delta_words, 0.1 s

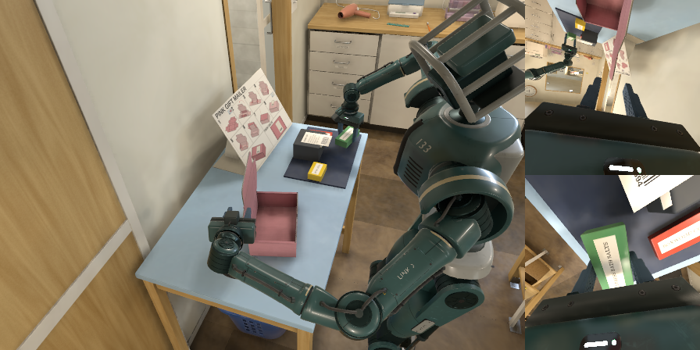R 304 964 1351, 1 100 0, -79 1 62, 56. L -108 742 717, 9 33 94, -100 0 10, 40. Base. Camera 1019, -4 65 76, 100 6 0

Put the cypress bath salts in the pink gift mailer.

R up 40 tipaway 0 close 12 L right 0 B500500500
